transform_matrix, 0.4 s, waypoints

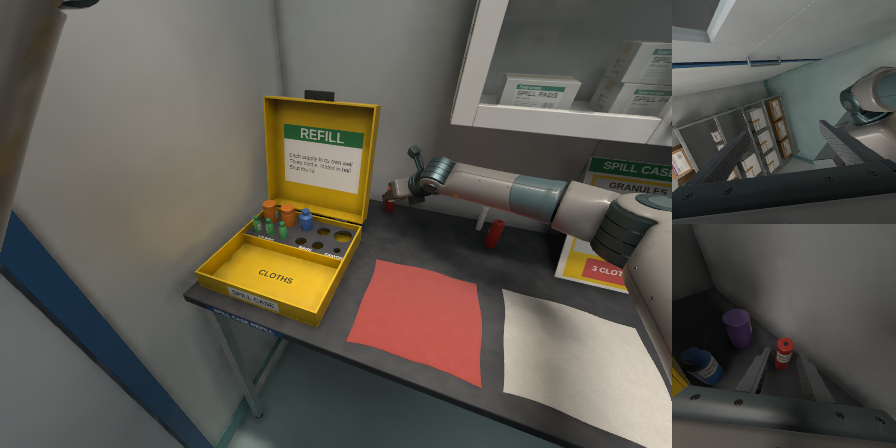R 895 -218 64, 75 17 -64, 22 -98 0, 47. L 49 290 666, -63 24 -73, 63 -39 -67, 128. Base. Head -2 36. Camera 143 -4 510, 81 -3 -59, -4 -100 0
right matrix: 0.628 0.217 0.747 0.895 0.139 -0.976 0.166 -0.218 0.765 0.000 -0.644 0.064; gripper: 0.047
left matrix: 0.450 0.629 -0.633 0.049 0.888 -0.390 0.244 0.290 -0.093 -0.672 -0.734 0.666; gripper: 0.128
base: 0.000 0.000 0.000
head: -0.036 0.629

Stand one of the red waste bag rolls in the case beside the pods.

right matrix: 0.626 0.226 0.746 0.915 0.146 -0.974 0.173 -0.213 0.766 0.001 -0.643 0.062
left matrix: 0.450 0.629 -0.633 0.049 0.888 -0.391 0.243 0.290 -0.095 -0.672 -0.735 0.666
base: 0.000 0.000 0.001
